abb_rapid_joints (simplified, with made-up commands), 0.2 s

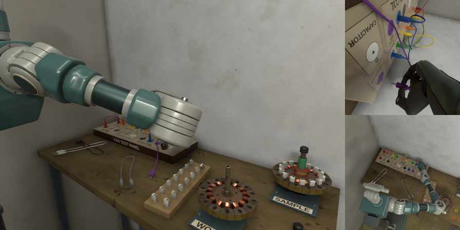R joints 34 68 -59 104 -2 -15 1, 607 -279 96, 83 -31 -47, 36 93 2, 2, tips 18 34 106, 19 57 108, 7 45 63, -10 43 56, -22 42 51. Torso joints 759. Base. Camera -244 -690 439, 84 47 -28, 48 -88 -3
MoveAbsJ [34.2,67.6,-58.6,104.4,-1.9,-15.3,0.9], v10, fine, tool0;
g_MoveTo 1.9;
Set_thumb [17.6,34.1,106.3];
Set_index [18.7,56.8,107.6];
Set_middle [6.6,45.2,62.8];
Set_ring [-10.1,42.9,56.2];
Set_little [-22.1,42.0,51.2];
Set_torso [758.6];
Set_base [0.0,0.0,0.0];

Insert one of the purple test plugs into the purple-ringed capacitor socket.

MoveAbsJ [33.0,66.9,-58.2,103.1,-1.8,-13.8,1.8], v80, fine, tool0;
g_MoveTo 0.0;
Set_thumb [18.5,39.2,104.2];
Set_index [19.6,51.9,104.9];
Set_ring [-10.3,42.9,56.4];
Set_little [-21.8,42.0,51.2];
